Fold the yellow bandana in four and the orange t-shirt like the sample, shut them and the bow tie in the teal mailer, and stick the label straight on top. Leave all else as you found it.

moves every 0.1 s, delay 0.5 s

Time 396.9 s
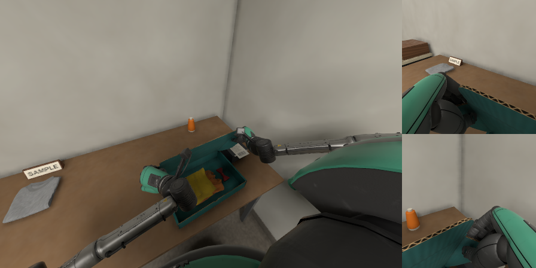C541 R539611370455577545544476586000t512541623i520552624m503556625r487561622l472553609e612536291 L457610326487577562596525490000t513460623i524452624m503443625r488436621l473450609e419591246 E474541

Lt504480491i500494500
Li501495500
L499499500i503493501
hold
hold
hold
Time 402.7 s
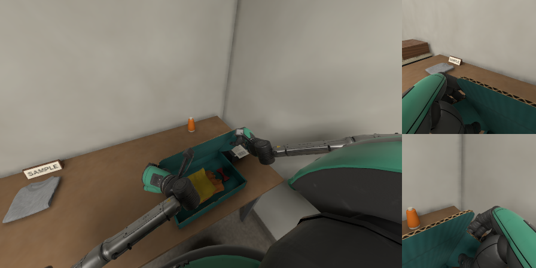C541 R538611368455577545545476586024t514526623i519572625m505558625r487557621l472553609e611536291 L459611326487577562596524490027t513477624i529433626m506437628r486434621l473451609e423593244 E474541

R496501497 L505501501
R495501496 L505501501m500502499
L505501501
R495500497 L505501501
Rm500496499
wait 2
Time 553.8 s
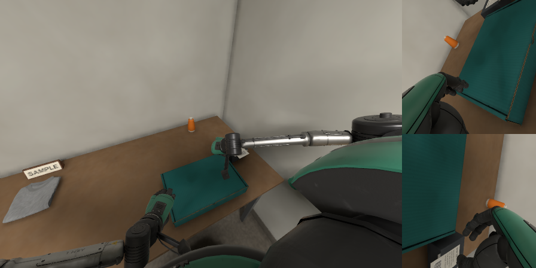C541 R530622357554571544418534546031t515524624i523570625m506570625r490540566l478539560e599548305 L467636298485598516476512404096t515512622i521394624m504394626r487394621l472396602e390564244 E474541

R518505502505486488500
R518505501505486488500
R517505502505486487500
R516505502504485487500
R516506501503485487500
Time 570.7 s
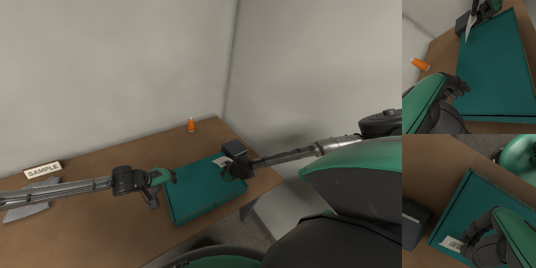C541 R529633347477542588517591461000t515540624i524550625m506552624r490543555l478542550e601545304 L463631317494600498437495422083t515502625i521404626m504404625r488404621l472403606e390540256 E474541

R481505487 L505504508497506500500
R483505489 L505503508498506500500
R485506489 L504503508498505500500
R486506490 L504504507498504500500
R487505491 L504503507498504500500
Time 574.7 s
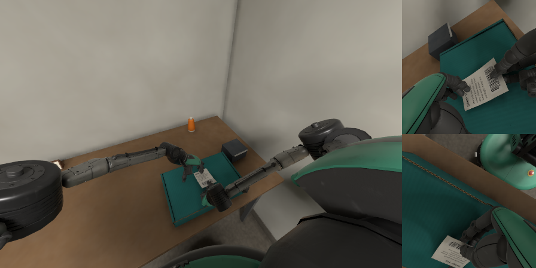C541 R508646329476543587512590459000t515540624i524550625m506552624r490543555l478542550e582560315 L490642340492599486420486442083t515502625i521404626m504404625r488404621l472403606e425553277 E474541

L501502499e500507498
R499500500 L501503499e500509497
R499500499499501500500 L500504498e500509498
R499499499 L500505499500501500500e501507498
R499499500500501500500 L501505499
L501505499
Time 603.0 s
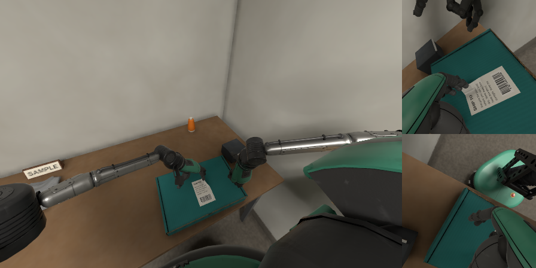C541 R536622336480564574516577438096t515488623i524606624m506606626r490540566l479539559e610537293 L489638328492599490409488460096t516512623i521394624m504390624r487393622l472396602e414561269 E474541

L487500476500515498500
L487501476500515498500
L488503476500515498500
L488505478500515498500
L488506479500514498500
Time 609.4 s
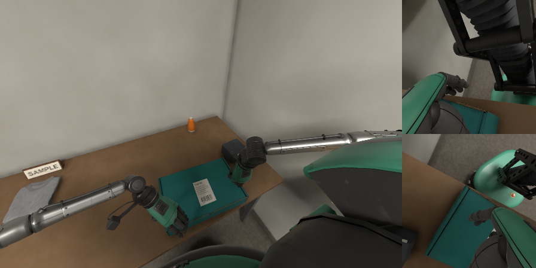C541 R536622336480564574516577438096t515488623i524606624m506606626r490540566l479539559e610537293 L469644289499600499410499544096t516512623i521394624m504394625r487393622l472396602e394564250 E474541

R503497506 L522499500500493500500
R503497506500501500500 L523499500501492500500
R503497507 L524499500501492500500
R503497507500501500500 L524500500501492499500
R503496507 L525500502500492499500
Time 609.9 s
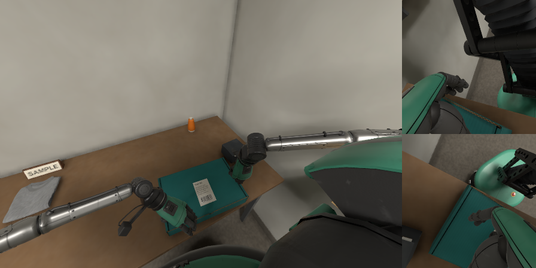C541 R537620339481565574515576437096t515488623i524606624m506606626r490540566l479539559e610537293 L478643289500600499406500534096t516512623i521394624m504394625r487393622l472396602e396565251 E474541

R503496507499501499500 L526500502500491500500
R503496507 L529501503501491500500
R503497508500501500500 L531502503501491500500e517504512
R504497508500502500500 L531504503500492500500e519505512
R504497507 L530505503500492500500e520506510
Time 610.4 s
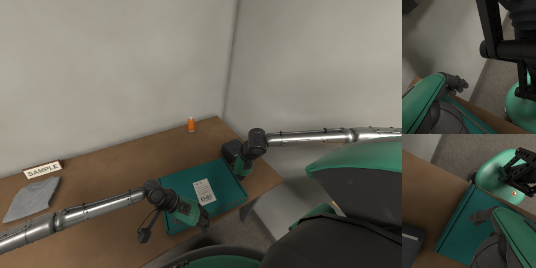C541 R539619342482565574515576437096t515488623i524606624m506606626r490540566l479539559e611536293 L490643289500600500402500521096t516512623i521394624m504394625r487393622l472396602e400566255 E474541

R503496507 L527507503501492499500e518509507
R503496507499501500500 L524507503501492499500
R503497507 L518508502500492500500
R502496507 L514508502500492500500
R502497506500501500500 L509510502
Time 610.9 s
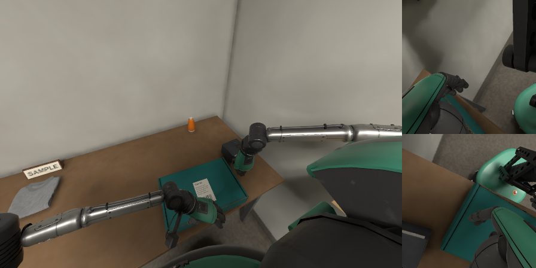C541 R541617346484566574514575436096t515488623i524606624m506606626r490540566l479539559e611536293 L505644290499600500400499506096t516512623i521394624m504394625r487393622l472396602e408569260 E474541

R502497506 L505512503
R502497505 L503515502
R502497505 L502517502500499500500
R502498505500501500500 L502518502
R502498504 L501517502
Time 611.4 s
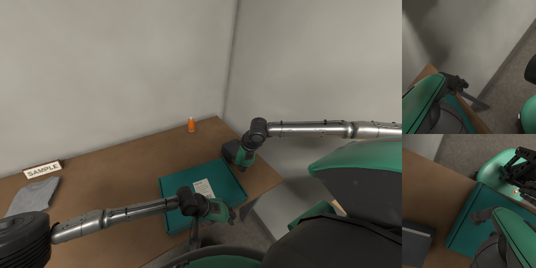C541 R542616350485566573513575435096t515488623i524606624m506606626r490540566l479539559e610536293 L515648291500600500400500492096t516512623i521394624m504394625r487393622l472396602e416574263 E474541

R502498503 L500515502
R502498503 L499513502
R501499502
L500503500
L500500500
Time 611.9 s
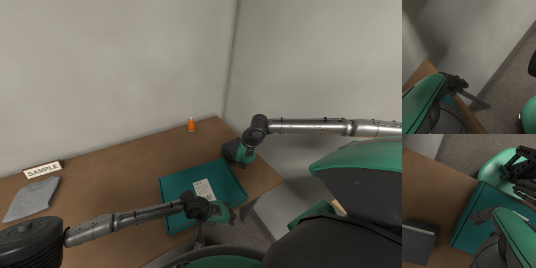C541 R543615352486566573512575435096t515488623i524606624m506606626r490540566l479539559e610536293 L517656293500600500400500490096t516512623i521394624m504394625r487393622l472396602e420577262 E474541

hold
hold
hold
L499500503
L499500505
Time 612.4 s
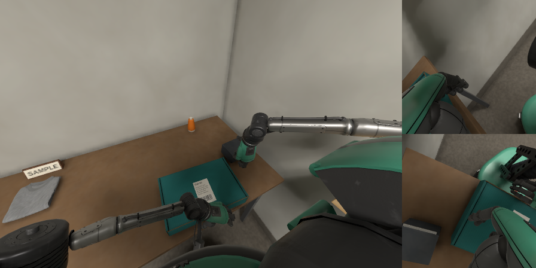C541 R544614353486566573512575435096t515488623i524606624m506606626r490540566l479539559e610536293 L517661293500600500400500490096t516512623i521394624m504394625r487393622l472396602e422579261 E474541

L499499506
L499499506
L498499506l499500500
L498500507
L498500507
L499499506
L498499506
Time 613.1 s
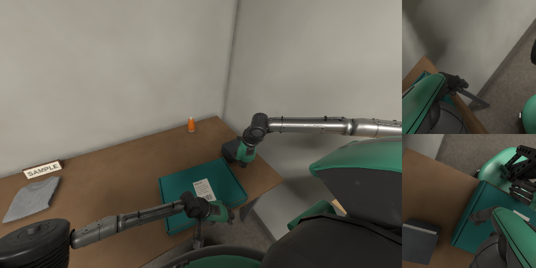C541 R544614353486566573512575435096t515488623i524606624m506606626r490540566l479539559e610536293 L516661295500600500400500491096t516512623i521394624m504394625r487393622l473396602e423579261 E474541

L498500506l498499499
L498500506
L499500506l498498499
L498500507
L499500507
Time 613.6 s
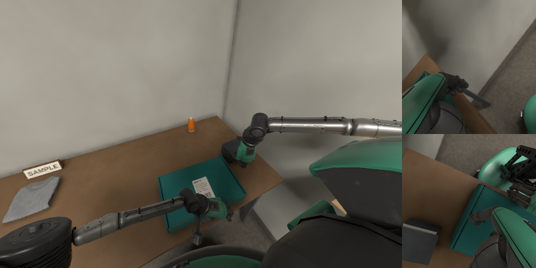C541 R544614353486566573512575435096t515488623i524606624m506606626r490540566l479539559e610536293 L516661298500600500400500491096t516512623i521394624m504394625r487393622l473396603e424579262 E474541

L499499506l498498499
L499499506e502496503
L498499506
L499499506l499500500
L499500506l500501500
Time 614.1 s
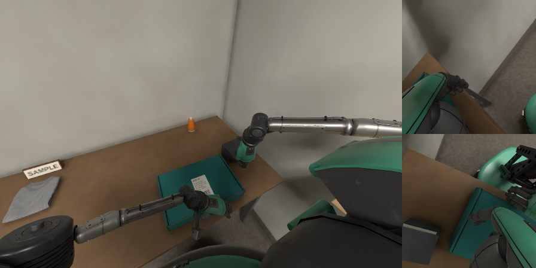C541 R544614353486566573512575435096t515488623i524606624m506606626r490540566l479539559e610536293 L515661301500600500400500491096t516512623i521394624m504394625r487393622l472396602e424579263 E474541

L499500506l500501501
L498500506l500501501
L498500506
L498500506
L498500506500500500500
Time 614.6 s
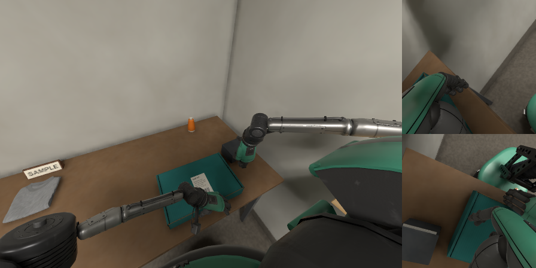C541 R544614353486566573512575435096t515488623i524606624m506606626r490540566l479539559e610536293 L514661304500600500400500491096t516512623i521394624m504394625r487393622l471394601e426578264 E474541

L498500506
L498500506l498501500
L498500506
L498500507l498500500
L498500507
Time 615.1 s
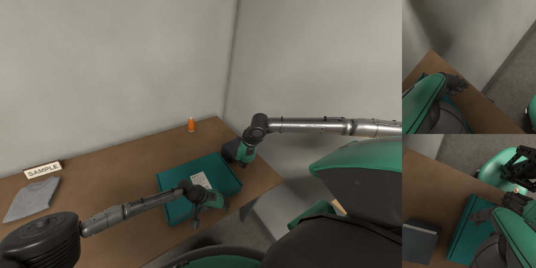C541 R544614353486566573512575435096t515488623i524606624m506606626r490540566l479539559e610536293 L514661307500600500400500491096t516512623i521394624m504394625r487393622l472395602e427578264 E474541

L498500506
L499500505l497498499
Ll497497498
L500500501500500500500
Ll498497498
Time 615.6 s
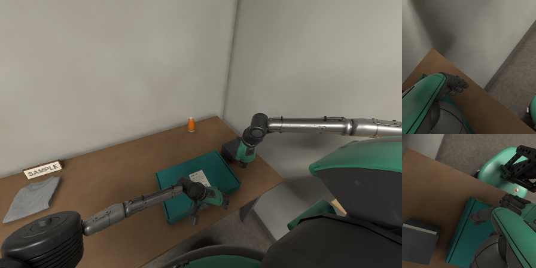C541 R544614353486566573512575435096t515488623i524606624m506606626r490540566l479539559e610536293 L513661310500600500400500491096t516512623i521394624m504394625r487393622l473398603e428578264 E474541

hold
hold
hold
L502498494l499496498
L504495488
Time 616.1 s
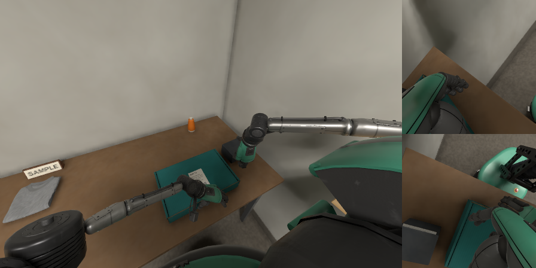C541 R544614353486566573512575435096t515488623i524606624m506606626r490540566l479539559e610536293 L513661312500600501400500491096t516512623i521394624m504394625r487393622l471397603e429578265 E474541

L503492487500499500500l500498499
L501489489500498500500l501501501
L498483490500497500500
L497477490500497500500e482487503
L494472492499496500500e480484503
L492469491499496500500
L489468491499495500500
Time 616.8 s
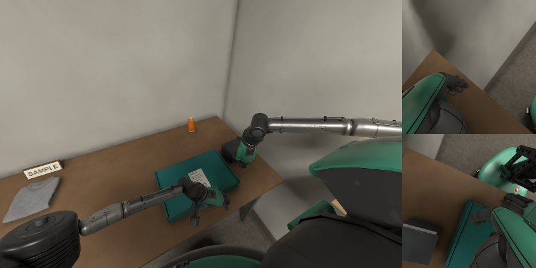C541 R544614353486566573512575435096t515488623i524606624m506606626r490540566l479539559e610536293 L514658308500600501400500490096t516512623i521394624m504394625r487393622l471393601e426578264 E474541

L488471491500495500500
L485476492500494500500
L483480491499493500500
L481483491499491500500
L479484490500491500500
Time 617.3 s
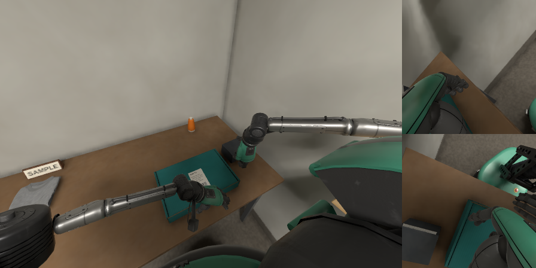C541 R544614353486566573512575435096t515488623i524606624m506606626r490540566l479539559e610536293 L511645303500600500401500484096t516512623i521394624m504394625r487393622l471395602e417571265 E474541

L476484490500491500500
L474484489500491500500
L472485488499491500500e475489479
L471486488499491500500
L469487488500491500500
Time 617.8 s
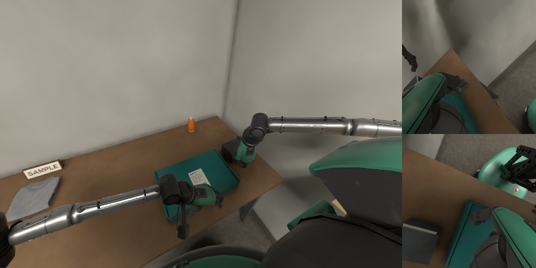C541 R544614353486566573512575435096t515488623i524606624m506606626r490540566l479539559e610536293 L502634299500600500404500471096t516512623i521394624m504394625r487393622l471395602e406566260 E474541

L467488488500491501500
L465489488499491501500
L465490488499491500500
L464491488500492500500
L464492488500492500500
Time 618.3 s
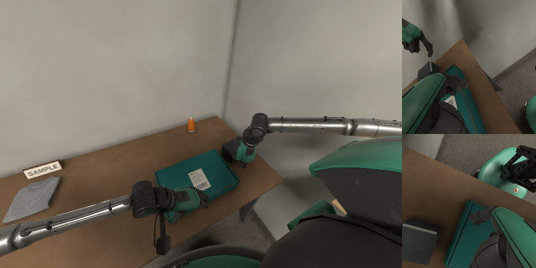C541 R544614353486566573512575435096t515488623i524606624m506606626r490540566l479539559e610536293 L489627293500600500410500456096t516512623i521394624m504394625r487393622l471395602e393562250 E474541

L464494489500493500500
L465495490499493500500
L466496491499493501500
L467497492500493501500
L469498493500494500500
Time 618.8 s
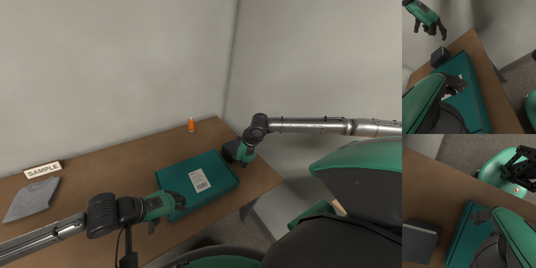C541 R544614353486566573512575435096t515488623i524606624m506606626r490540566l479539559e610536293 L471621288500600500418500443096t516512623i521394624m504394625r487393622l471395602e381557232 E474541

L471499493500495500500
L475499494500496500500
L479499495500497500500
L487499498500498500500
hold
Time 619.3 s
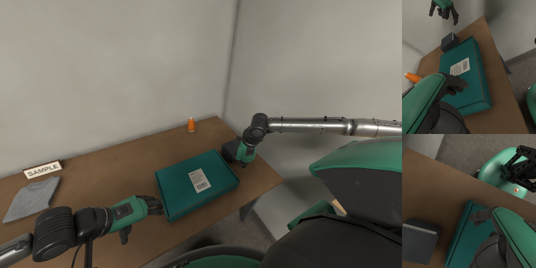C541 R544614353486566573512575435096t515488623i524606624m506606626r490540566l479539559e610536293 L453619283500600500426500433096t516512623i521394624m504394625r487393622l471395602e375550214 E474541

hold
hold
hold
L500500499
hold
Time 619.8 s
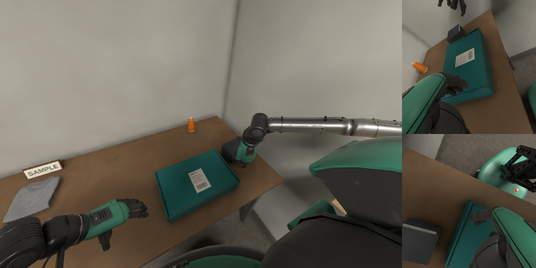C541 R544614353486566573512575435096t515488623i524606624m506606626r490540566l479539559e610536293 L443619281500600501430501429096t516512623i521394624m504394625r487393622l471395602e375545202 E474541

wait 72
L505501504499500501500t499490502i500510502m500506500r500506500l501504502
L510502508499501501500m500510500r500511500l501508504e499503519
L514502513499502500500t500486503m500502500r500508500l501506503
L516503515498502500500t500499500i500501500m500501500r500501500l500498499
L519504516498502501500t500500499m500501500r500502500l500499500
L521505517498502501500t500489501i500507501m500506500r500502500l500502501
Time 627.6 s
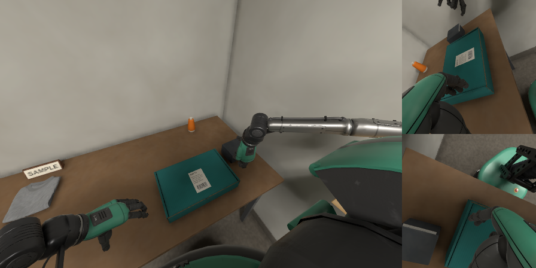C541 R544614353486566573512575435096t515488623i524606624m506606626r490540566l479539559e610536293 L443619281500600500430500429096t516512623i521394624m504394625r487393622l471395602e375545202 E474541

L522506518498502501500t500501499i500501500m500502500r500502500l500499499
L523508519498502501500t500497500i500501500m500501500l500501501
L524509520498502501500t500506499i500497499m500501500l500502501
L524510521498503501500l500503502
L524511521498503501500
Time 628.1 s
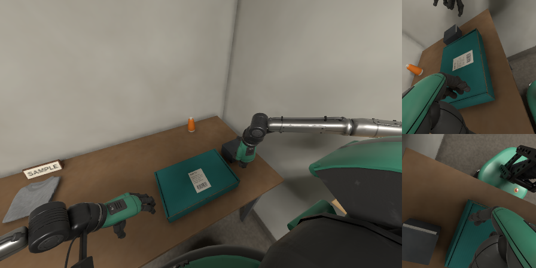C541 R544614353486566573512575435096t515488623i524606624m506606626r490540566l479539559e610536293 L450621287499600497428497431085t515502625i521403626m504400625r487401622l472399604e375548215 E474541

L524512521498503500500e518509535
L524513521498502500500
L524513521498503501500
L524514520498503501500
L524514520498502501500
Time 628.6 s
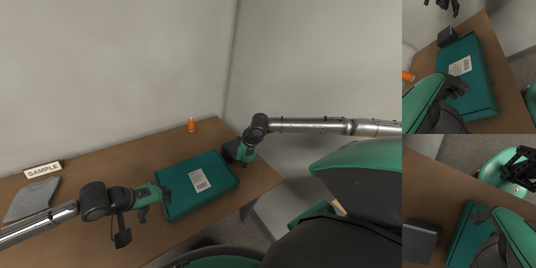C541 R544614353486566573512575435096t515488623i524606624m506606626r490540566l479539559e610536293 L462625296497600493425493434081t515500625i521405625m504404625r488403622l473402606e381555233 E474541

L523515520499502501500
L523516520499502501500
L520517518499502500500
L517516515499502500500
L512516511500502500500
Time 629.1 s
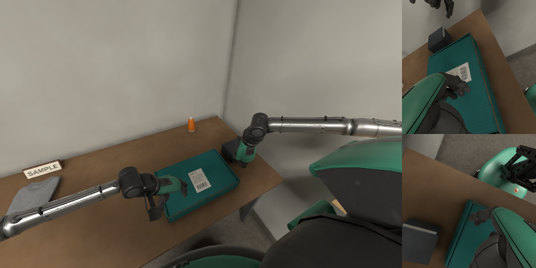C541 R544614353486566573512575435096t515488623i524606624m506606626r490540566l479539559e610536293 L474631307495599489422489438082t515502625i521405625m504404625r488403622l472403606e391560249 E474541

L508516507500501501500
L504515504500501501500e510504505
L502514502e507503503
L500509501
hold
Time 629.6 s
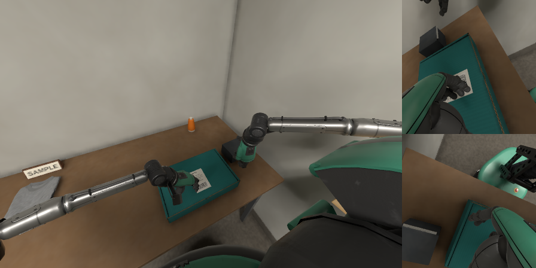C541 R544614353486566573512575435096t515488623i524606624m506606626r490540566l479539559e610536293 L485640316493599486420486441082t515502625i521405625m504404625r488403622l472403606e404565260 E474541

hold
hold
hold
L500500500
L500501501
